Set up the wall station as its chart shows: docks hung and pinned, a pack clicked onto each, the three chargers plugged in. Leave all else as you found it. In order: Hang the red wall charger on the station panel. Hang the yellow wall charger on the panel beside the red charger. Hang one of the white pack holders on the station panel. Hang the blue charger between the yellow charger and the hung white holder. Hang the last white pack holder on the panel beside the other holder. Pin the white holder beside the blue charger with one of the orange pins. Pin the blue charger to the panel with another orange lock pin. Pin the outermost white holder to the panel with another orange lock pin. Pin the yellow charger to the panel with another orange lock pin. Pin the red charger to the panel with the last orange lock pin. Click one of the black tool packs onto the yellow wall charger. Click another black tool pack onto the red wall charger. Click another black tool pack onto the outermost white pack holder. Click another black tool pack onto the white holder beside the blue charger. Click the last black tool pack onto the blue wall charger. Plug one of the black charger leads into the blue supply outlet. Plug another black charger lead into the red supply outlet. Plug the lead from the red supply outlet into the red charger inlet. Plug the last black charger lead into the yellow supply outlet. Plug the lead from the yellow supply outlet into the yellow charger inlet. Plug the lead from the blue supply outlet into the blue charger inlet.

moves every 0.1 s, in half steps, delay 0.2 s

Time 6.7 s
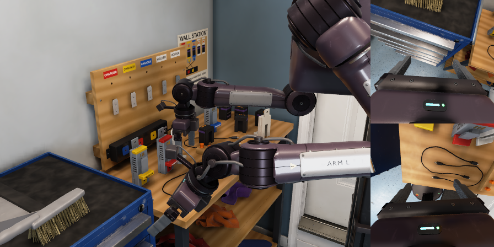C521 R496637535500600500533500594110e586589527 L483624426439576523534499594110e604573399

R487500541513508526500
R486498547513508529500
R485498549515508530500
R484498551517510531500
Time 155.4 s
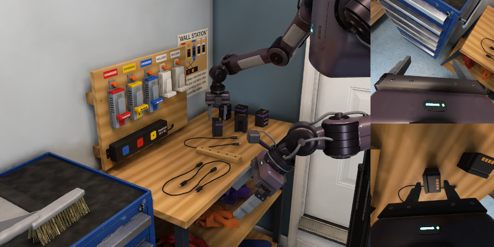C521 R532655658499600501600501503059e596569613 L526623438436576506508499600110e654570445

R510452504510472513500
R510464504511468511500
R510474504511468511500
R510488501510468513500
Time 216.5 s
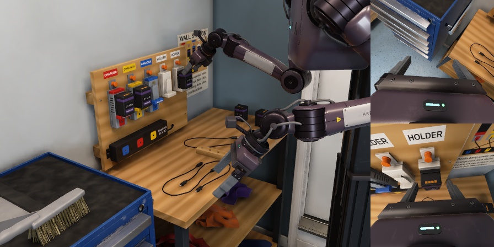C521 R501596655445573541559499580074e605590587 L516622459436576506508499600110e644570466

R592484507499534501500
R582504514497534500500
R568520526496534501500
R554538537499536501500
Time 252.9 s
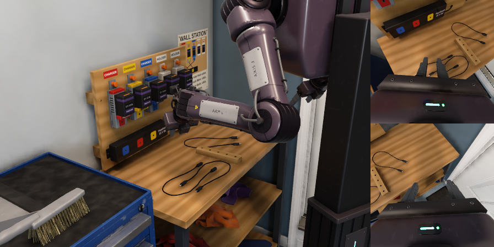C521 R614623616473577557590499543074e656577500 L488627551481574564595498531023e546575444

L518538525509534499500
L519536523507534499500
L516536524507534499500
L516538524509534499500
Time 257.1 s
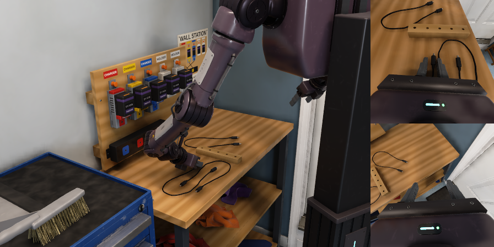C521 R614623616473577557590499543074e656577500 L508674581551559563577500437023e504583492

hold
L503498499500500500478
hold
hold
hold
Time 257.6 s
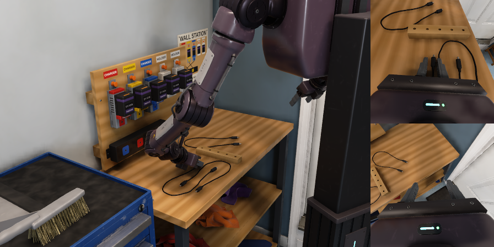C521 R614623616473577557590499543074e656577500 L508673581551559563577500437023e504583493

hold
hold
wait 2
L501482498
L499466497500498500500
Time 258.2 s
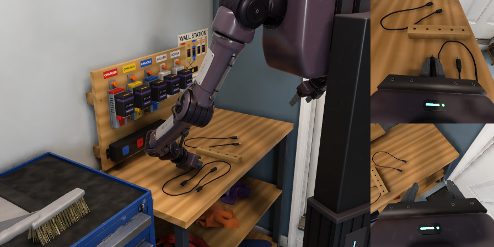C521 R614623616473577557590499543074e656577500 L508673581551559563577500437011e504583493

L490462498500492500500
L479466498500482500500e521508459
L467474497500474500500
L458486496500468500500
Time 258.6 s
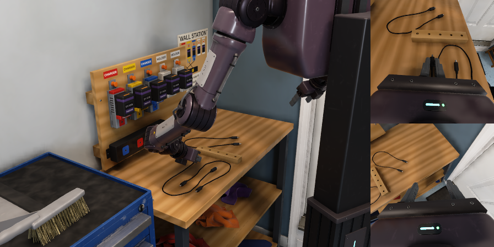C521 R614623616473577557590499543074e656577500 L506667581548559565580500440011e505583486

L454490496502464501500
L454490496502462501500
L453490493500464500500
L453490493500464500500
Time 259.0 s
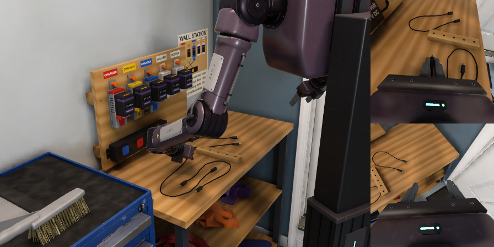C521 R614623616473577557590499543074e656577500 L497664581531559575592500462011e512585477

L453490493500464500500
L456492492500464500500
L454492491501464503500
L454492491499464502500
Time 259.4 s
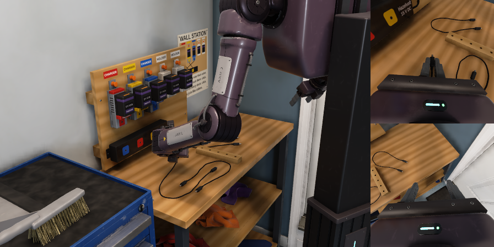C521 R614623616473577557590499543074e656577500 L486662579510559580599499489011e519586472

L454490491500464500500
L454490491502464501500
L454490490500464500500
L454490490499464502500
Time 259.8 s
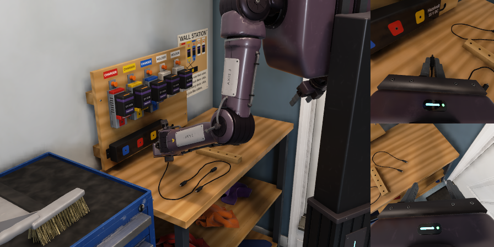C521 R614623616473577557590499543074e656577500 L475660578487559580599500516011e528587470

L454490490499464502500
L455490488500464500500
L454490490500464500500e533506529
L455490488500464500500
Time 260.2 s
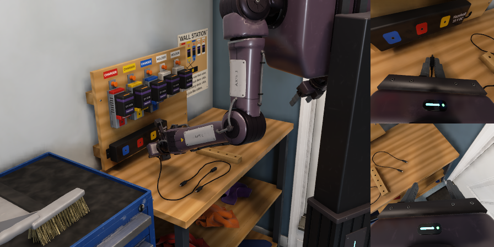C521 R614623616473577557590499543074e656577500 L465659575466559573591500542011e535588472

L453490487499462502500
L455490488499464502500
L460492486500468500500
L464492487500470500500
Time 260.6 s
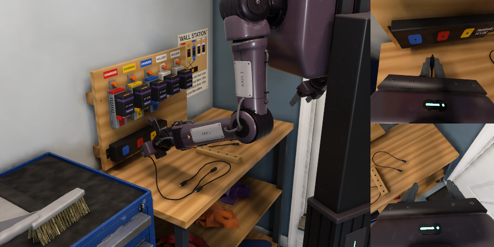C521 R614623616473577557590499543074e656577500 L454657573447559561576500566011e541589479

L472494490500476500500
L479492493500482500500
L488496493500488500500
L493496495499492502500
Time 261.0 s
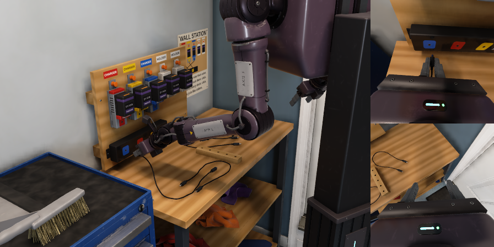C521 R614623616473577557590499543074e656577500 L447656571436559549561500579011e543590485

L497498497
hold
hold
hold
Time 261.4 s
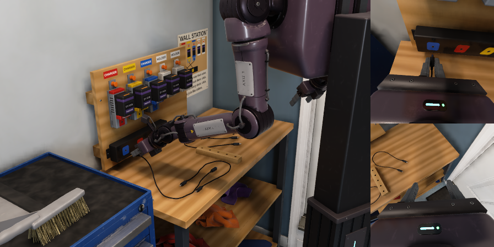C521 R614623616473577557590499543074e656577500 L446655570433559545557501582011e544590488

L495496502502500501500
L486494507
L482492512
L479492513
L480494511
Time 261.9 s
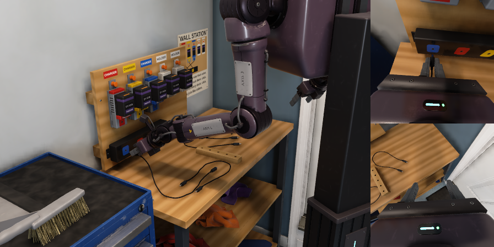C521 R614623616473577557590499543074e656577500 L444654572433559546557500582011e543590489

L483494510502500501500
L485496509
L482494512
L477494514
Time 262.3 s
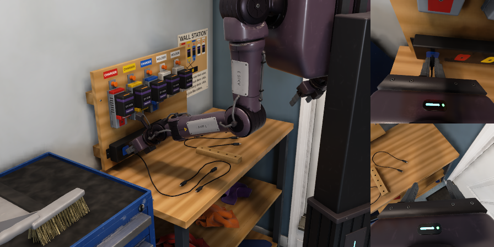C521 R614623616473577557590499543074e656577500 L440654574433559546557500582011e539590491

L473492517
L477492514
hold
hold
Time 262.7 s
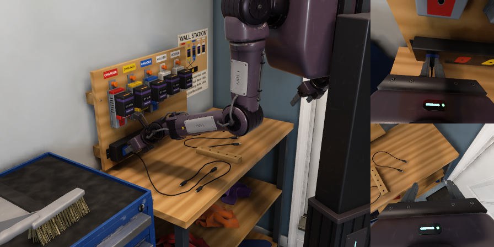C521 R614623616473577557590499543074e656577500 L439654575434560545557500582011e537590493

L485494509503500503500
L491494505
L498496499502500501500
L503496497
L503498497500500500500
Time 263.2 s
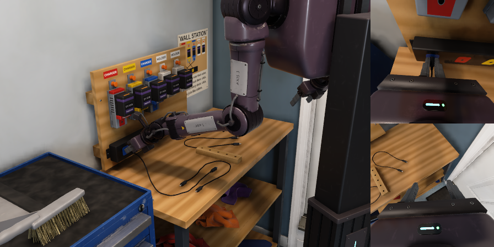C521 R614623616473577557590499543074e656577500 L439654575434560545557500582011e537590493

hold
L503498497
hold
L503498497500500500519
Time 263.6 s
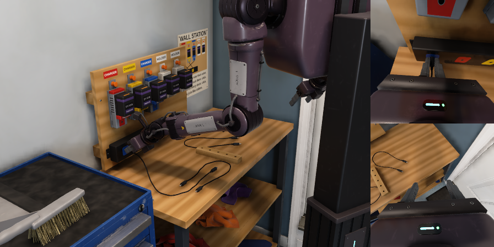C521 R613623616473577557590499543074e656577500 L439654575434560545557500582011e537590492

hold
hold
hold
hold
hold
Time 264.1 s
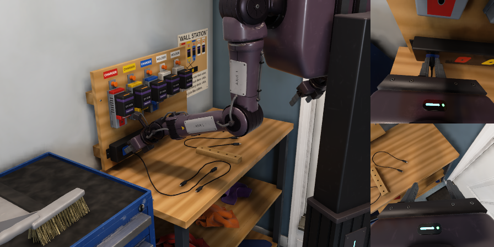C521 R614623616473577557590499543074e656577500 L439654575434560545557500582021e538590492

hold
hold
L501498498
hold
